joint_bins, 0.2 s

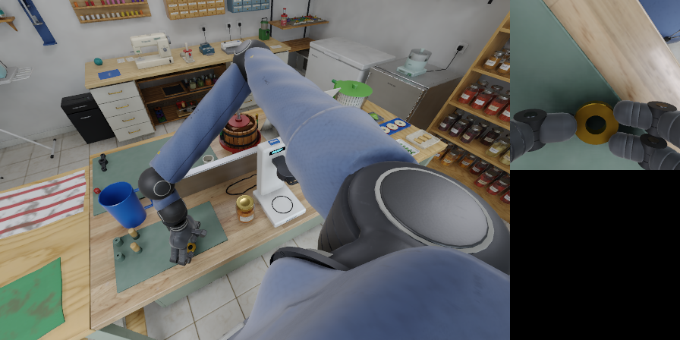R joints 90 35 -123 125 -62 -20 56, 527 -155 19, 1 0 -100, -49 87 0, 28, tips 0 -27 158, 15 25 160, -15 23 160. Torso joints 901. Base. Head -47 46. Camera 113 -65 808, 47 -51 -72, -73 -68 0

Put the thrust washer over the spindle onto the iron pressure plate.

138 133 131 135 123 136 130 23 128 128 128 128 128 128 128 128 128 125 128 128 128 128 128
